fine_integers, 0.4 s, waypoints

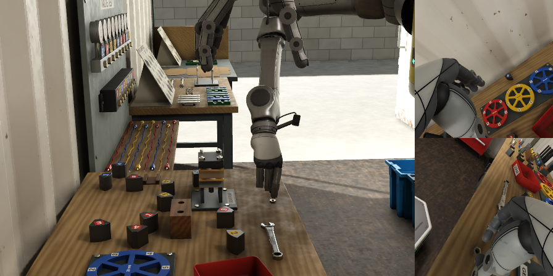R 401 -205 872, 0 0 -100, 5 100 0, 11, tips 16 31 122, 18 70 124, 7 47 80, -11 44 71. L 499 342 1265, 0 0 -100, -100 0 0, 104, tips 9 10 133, 25 -112 135, 6 -113 135, -11 -113 131. Base. Camera 571 1071 1349, -1 -97 -25, -100 2 -2
40055,-20522,87181,-714,-31364,13,1083,1647,3121,12247,1820,6994,12394,655,4655,7980,-1072,4365,7089,49933,34226,126541,22221,-22185,-33,10370,877,991,13309,2490,-11246,13485,649,-11256,13531,-1137,-11315,13132,0,0,0

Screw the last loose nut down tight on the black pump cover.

39652,-20373,85720,-709,-31375,3,1076,1659,3101,12255,1813,6953,12388,635,4696,7933,-1125,4359,7026,49895,34222,126561,22229,-22193,-32,10370,877,991,13309,2492,-11246,13485,649,-11256,13531,-1138,-11315,13132,-1,-4,2
